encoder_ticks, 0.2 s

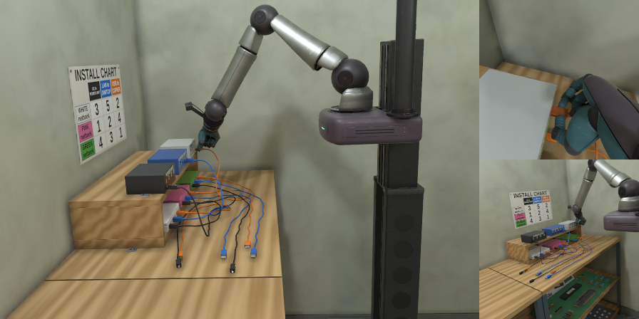R joints 26 56 12 94 78 -40 -6, 598 -269 148, 46 -8 -89, -12 -99 3, 3, tips 15 36 105, 18 62 109, 6 45 63, -10 43 56, -22 41 51. Torso joints 847. Base. Camera 341 1432 496, 5 -97 -22, -100 -4 -5
2344,2684,2181,3121,2941,1588,1975,3,15,36,105,18,62,109,6,45,63,-10,43,56,-22,41,51,847,0,0,2048

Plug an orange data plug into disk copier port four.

2344,2683,2182,3121,2945,1587,1972,6,15,33,105,18,66,109,6,45,62,-11,42,56,-21,41,51,847,0,0,2048
